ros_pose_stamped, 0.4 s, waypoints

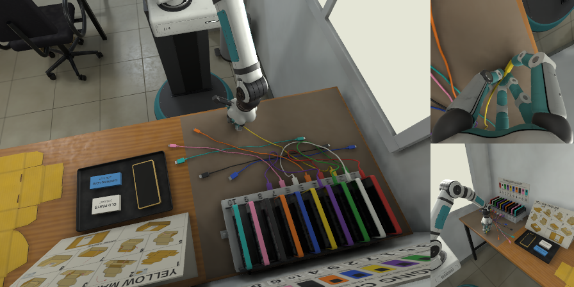R 560 155 839, -13 -6 -99, -12 99 -4, 0, tips 0 -8 148, 39 -13 147, 8 5 151, -4 4 150, -13 -5 149. Base. Camera 953 2 1599, -38 6 -92, 20 98 -2
pose: {position: {x: 0.5604, y: 0.1546, z: 0.8386}, orientation: {x: 0.059, y: -0.996, z: 0.026, w: 0.068}}
gripper: {position: 0.0000}
thumb: {thumb_x: 0.0000, thumb_y: -0.0080, thumb_z: 0.1480}
index: {index_x: 0.0390, index_y: -0.0128, index_z: 0.1466}
middle: {middle_x: 0.0077, middle_y: 0.0050, middle_z: 0.1510}
ring: {ring_x: -0.0037, ring_y: 0.0040, ring_z: 0.1495}
little: {little_x: -0.0127, little_y: -0.0051, little_z: 0.1486}
base: {forward: 0.0000, left: 0.0000, turn_left: 0.000}

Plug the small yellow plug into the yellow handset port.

pose: {position: {x: 0.5573, y: 0.1530, z: 0.8324}, orientation: {x: 0.059, y: -0.996, z: 0.026, w: 0.067}}
thumb: {thumb_x: 0.0000, thumb_y: -0.0051, thumb_z: 0.1471}
index: {index_x: 0.0378, index_y: -0.0125, index_z: 0.1464}
middle: {middle_x: 0.0021, middle_y: 0.0028, middle_z: 0.1491}
ring: {ring_x: 0.0002, ring_y: 0.0000, ring_z: 0.1476}
little: {little_x: -0.0007, little_y: 0.0000, little_z: 0.1478}
base: {forward: -0.0001, left: -0.0003, turn_left: 0.000}
